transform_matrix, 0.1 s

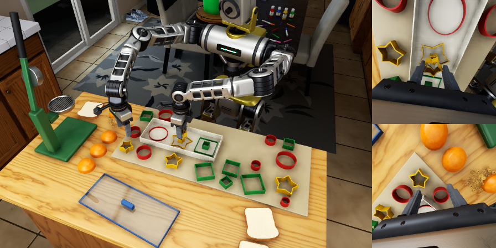R 591 -231 1022, 0 0 -100, -31 -95 0, 64. L 466 -20 1013, -1 0 -100, -98 -21 1, 42. Base. Camera 1139 438 1843, -60 -39 -69, -54 84 -1
right matrix: 0.951 -0.310 0.003 0.591 -0.310 -0.951 -0.002 -0.231 0.003 0.002 -1.000 1.022; gripper: 0.064
left matrix: 0.208 -0.978 -0.007 0.466 -0.978 -0.208 0.005 -0.020 -0.006 0.006 -1.000 1.013; gripper: 0.042
base: 0.000 0.000 0.000

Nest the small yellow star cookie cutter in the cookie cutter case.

right matrix: 0.951 -0.309 0.003 0.590 -0.309 -0.951 -0.003 -0.230 0.004 0.002 -1.000 1.022
left matrix: 0.214 -0.977 -0.002 0.467 -0.977 -0.214 -0.001 -0.023 0.001 0.002 -1.000 1.009; gripper: 0.032
